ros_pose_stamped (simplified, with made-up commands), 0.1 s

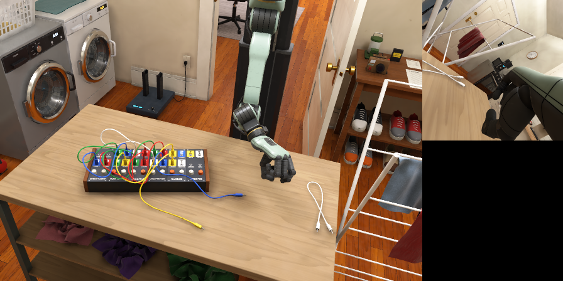R 695 209 123, 49 22 -84, 38 82 44, 14, tips 22 33 128, 23 79 131, 8 52 89, -14 48 80. Base. Camera 1662 220 993, -77 -20 -60, -30 95 6
pose: {position: {x: 0.6953, y: 0.2091, z: 0.1232}, orientation: {x: 0.245, y: 0.928, z: 0.177, w: 0.218}}
gripper: {position: 0.0136}
thumb: {thumb_x: 0.0220, thumb_y: 0.0329, thumb_z: 0.1284}
index: {index_x: 0.0234, index_y: 0.0788, index_z: 0.1305}
middle: {middle_x: 0.0079, middle_y: 0.0525, middle_z: 0.0892}
ring: {ring_x: -0.0138, ring_y: 0.0483, ring_z: 0.0795}
base: {forward: 0.0000, left: 0.0000, turn_left: 0.000}

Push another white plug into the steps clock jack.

pose: {position: {x: 0.7115, y: 0.2665, z: 0.1077}, orientation: {x: 0.275, y: 0.938, z: 0.173, w: 0.116}}
gripper: {position: 0.0099}
thumb: {thumb_x: 0.0230, thumb_y: 0.0329, thumb_z: 0.1284}
index: {index_x: 0.0234, index_y: 0.0778, index_z: 0.1305}
middle: {middle_x: 0.0079, middle_y: 0.0525, middle_z: 0.0902}
ring: {ring_x: -0.0128, ring_y: 0.0483, ring_z: 0.0795}
